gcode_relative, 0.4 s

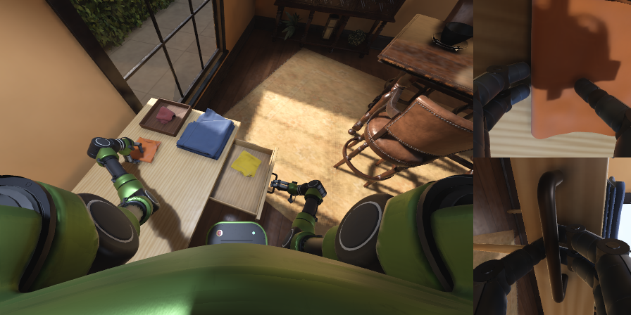R 394 -214 724, 33 91 -25, 9 24 97, 0, tips 0 -4 142, 12 2 143, -12 2 143. L 533 565 823, 6 -2 -100, 96 -27 6, 42, tips 0 30 145, 12 -29 146, -12 -29 147. Base. Head 0 62. Camera 98 1 1625, 47 0 -88, 0 -100 0

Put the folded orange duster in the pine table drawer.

T2 G91 G1 X0.4 Y0.5 Z-2.8 A0.0 B0.0 C0.0 S37.5
T2 M100 (thumb) 0.0 -2.5 0.0
T2 M100 (index) 0.0 2.5 -0.2
T2 M100 (middle) 0.0 2.6 0.2
